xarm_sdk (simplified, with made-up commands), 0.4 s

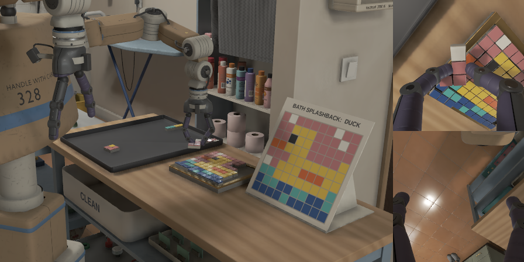R 338 -270 356, 0 0 -100, 0 100 0, 126, tips 0 -74 146, 0 74 147. L 372 455 77, 0 0 -100, 98 21 0, 14, tips 0 17 146, 0 -14 146. Base. Camera 871 -1203 688, -28 91 -32, 96 29 1
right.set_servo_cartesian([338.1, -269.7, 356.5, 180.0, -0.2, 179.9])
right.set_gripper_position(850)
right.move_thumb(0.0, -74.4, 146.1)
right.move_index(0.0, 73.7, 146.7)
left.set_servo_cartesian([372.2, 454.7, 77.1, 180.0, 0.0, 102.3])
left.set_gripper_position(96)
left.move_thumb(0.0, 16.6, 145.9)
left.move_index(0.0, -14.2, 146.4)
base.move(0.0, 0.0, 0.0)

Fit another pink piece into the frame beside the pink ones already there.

right.set_servo_cartesian([336.2, -270.8, 357.0, 180.0, -0.2, 180.0])
right.move_index(0.0, 73.6, 146.8)
left.set_servo_cartesian([370.5, 453.6, 78.3, 179.8, 0.1, 102.3])
left.set_gripper_position(4)
left.move_thumb(0.0, 8.1, 142.9)
left.move_index(0.0, -1.8, 141.4)
base.move(47.2, -47.2, -7.9)
